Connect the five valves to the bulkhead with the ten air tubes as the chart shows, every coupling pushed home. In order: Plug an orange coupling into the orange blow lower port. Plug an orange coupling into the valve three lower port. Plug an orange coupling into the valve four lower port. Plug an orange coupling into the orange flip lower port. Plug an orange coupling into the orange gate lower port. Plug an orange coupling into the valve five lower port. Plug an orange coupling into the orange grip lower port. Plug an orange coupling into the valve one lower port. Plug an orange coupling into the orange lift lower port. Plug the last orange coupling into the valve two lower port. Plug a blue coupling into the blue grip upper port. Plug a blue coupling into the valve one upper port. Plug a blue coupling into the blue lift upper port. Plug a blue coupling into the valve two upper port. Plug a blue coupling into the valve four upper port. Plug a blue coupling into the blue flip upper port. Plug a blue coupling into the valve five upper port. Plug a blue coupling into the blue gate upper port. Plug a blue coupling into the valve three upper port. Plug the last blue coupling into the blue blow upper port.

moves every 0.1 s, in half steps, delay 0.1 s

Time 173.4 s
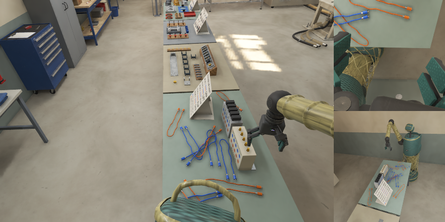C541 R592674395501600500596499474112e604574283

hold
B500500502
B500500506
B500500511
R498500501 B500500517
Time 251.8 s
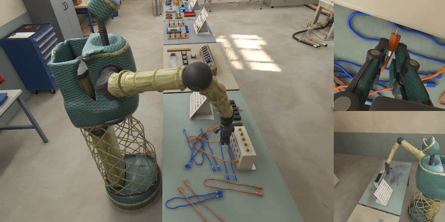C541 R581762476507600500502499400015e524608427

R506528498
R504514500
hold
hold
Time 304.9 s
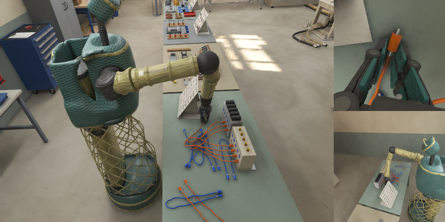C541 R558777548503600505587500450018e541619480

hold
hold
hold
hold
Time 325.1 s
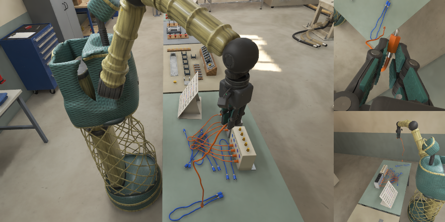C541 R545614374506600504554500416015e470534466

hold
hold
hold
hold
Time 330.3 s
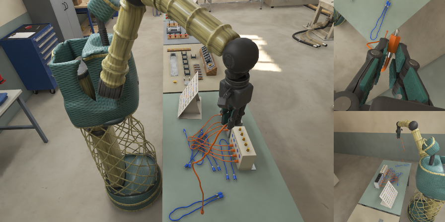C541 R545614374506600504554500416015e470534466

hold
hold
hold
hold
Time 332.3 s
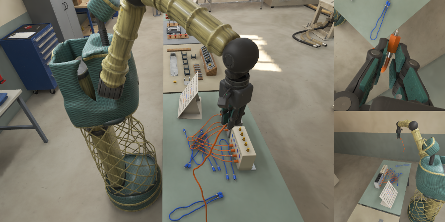C541 R545614374506600504554500416015e470534466

hold
hold
hold
hold
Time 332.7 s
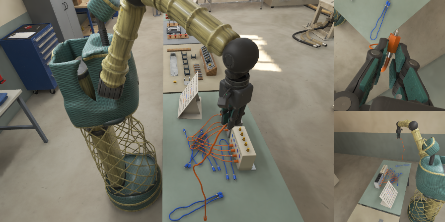C541 R545614374506600504554500416015e470534466

hold
hold
hold
hold
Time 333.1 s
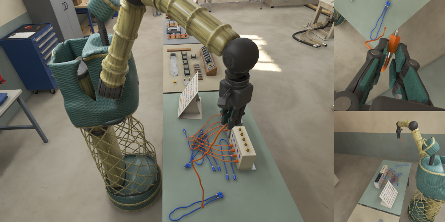C541 R545614374506600504554500416015e470534466

hold
hold
hold
hold
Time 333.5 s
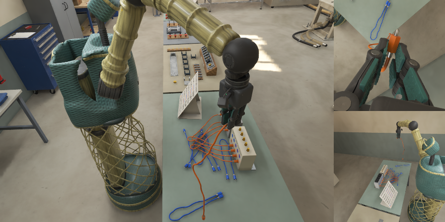C541 R545614374506600504554500416015e470534466

hold
hold
hold
hold
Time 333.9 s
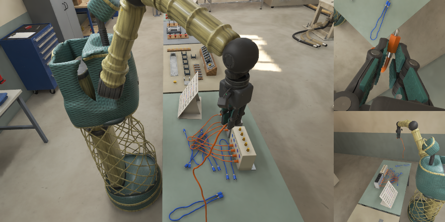C541 R545614374506600504554500416015e470534466

hold
hold
hold
hold
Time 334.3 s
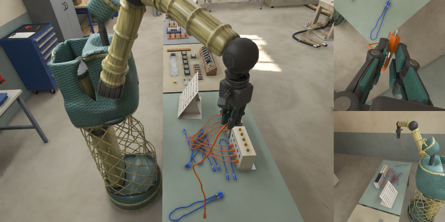C541 R545614374506600504554500416015e470534466

hold
hold
hold
hold
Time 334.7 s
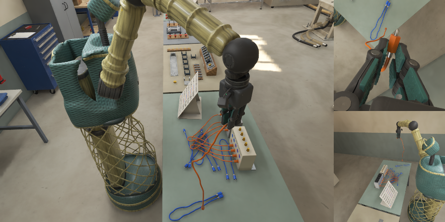C541 R545614374506600504554500416015e470534466

hold
hold
hold
hold
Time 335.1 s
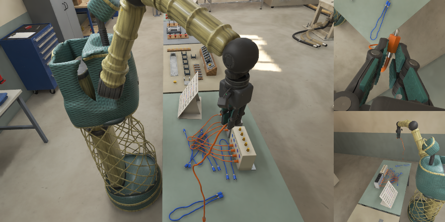C541 R545614374506600504554500416015e470534466

hold
hold
hold
hold
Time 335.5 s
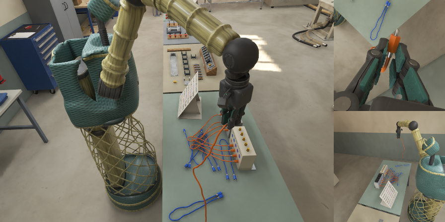C541 R545614374506600504554500416015e470534466

hold
hold
hold
hold
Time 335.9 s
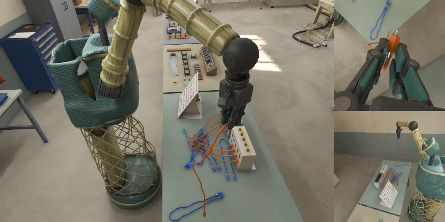C541 R545614374506600504554500416015e470534466

hold
hold
hold
hold
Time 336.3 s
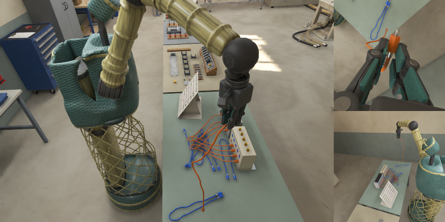C541 R545614374506600504554500416015e470534466

hold
hold
hold
hold
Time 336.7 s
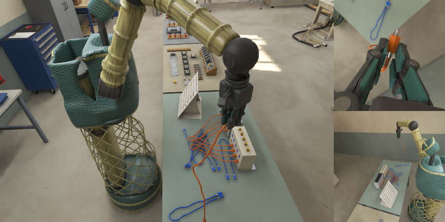C541 R545614374506600504554500416015e470534466

hold
hold
hold
hold
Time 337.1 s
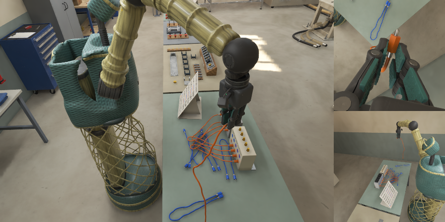C541 R545614374506600504554500416015e470534466

hold
hold
hold
hold
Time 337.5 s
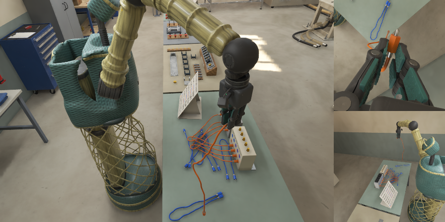C541 R545614374506600504554500416015e470534466

hold
hold
hold
hold
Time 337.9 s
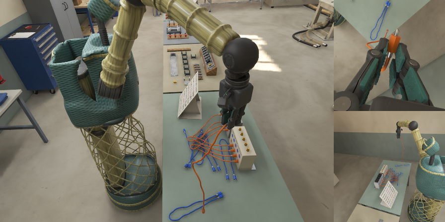C541 R545614374506600504554500416015e470534466

hold
hold
hold
hold
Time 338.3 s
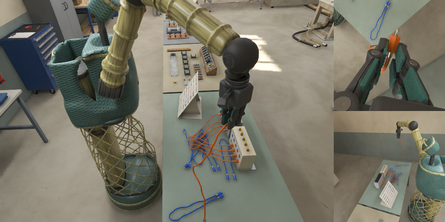C541 R545614374506600504554500416015e470534466

hold
hold
hold
hold
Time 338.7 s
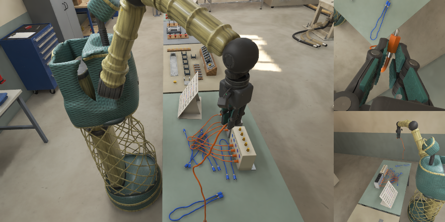C541 R545614374506600504554500416015e470534466

hold
hold
hold
hold
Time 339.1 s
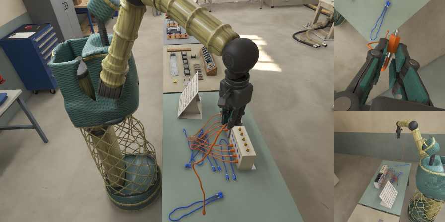C541 R545614374506600504554500416015e470534466

hold
hold
hold
R497502516500506500500
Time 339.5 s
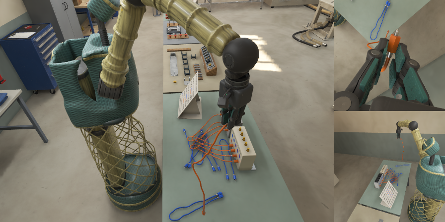C541 R545614374506600504554500416015e470534466

R496506536500512502500
R493510564498522502500
R490516590498532500500e505496596
R486526611500538500500e506500618
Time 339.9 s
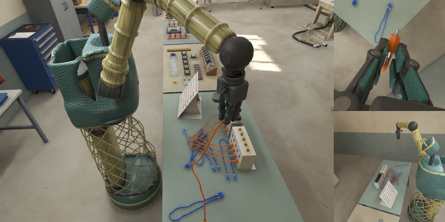C541 R543617386507600502540499408015e470533479

R484538621500538502500e506506622
R486554617500530502500e504510614
R489570610502522502500e503514600
R489580604502514500500e502516584
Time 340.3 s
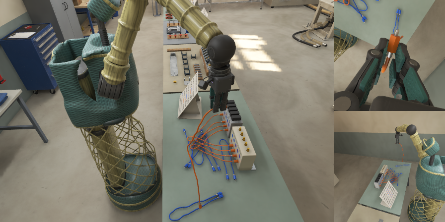C541 R540629412507600500518499402015e471535504

R489586600502508500500e500516574
R489588600502506500500e484502547
R489590600500506500500e465488516
R489588598500506500500e468486508
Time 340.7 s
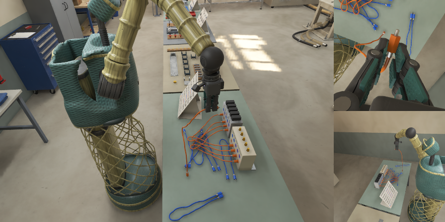C541 R538649433507600500512499401015e468536516

R489588598502506500500e474488501
R491588602502506500500e486496507
R491590602502506500500e490496500
R491590602502506500500e502502504
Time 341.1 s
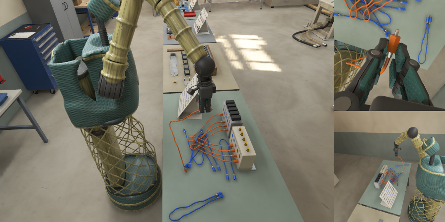C541 R536669455506600499507499400015e465535518

R491588596502506498500e512504499
R500592588500506498500e529508487
R514594577502506500500e551520487
R535600560e579538486
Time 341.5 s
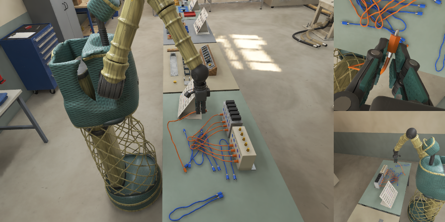C541 R536689474506600499502499400015e472538518

R552604541e597550479
R569606525500500498500
R575608516
R579610514
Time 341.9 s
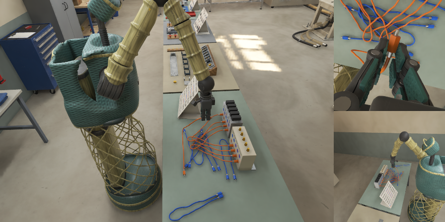C541 R549712481506600499502499400015e494552514

R581610514
R582608512e595594485
R580608512500500498500e588600492
R576606512e579600492
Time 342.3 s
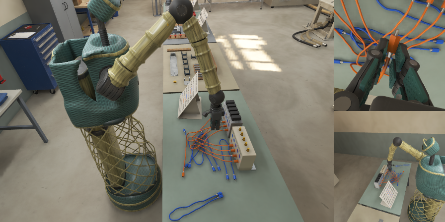C541 R566736484506600500502499400015e515572512

R572606510e571600491
R560600507e561594489
R546590504e549582486
R530568501
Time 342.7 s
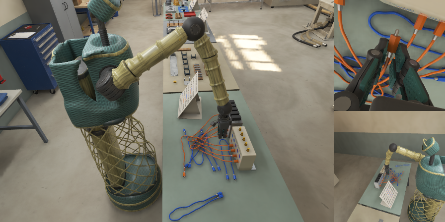C541 R578758487506600500502500400015e528593512

R518548499
R510528497
R504514498
R502506500
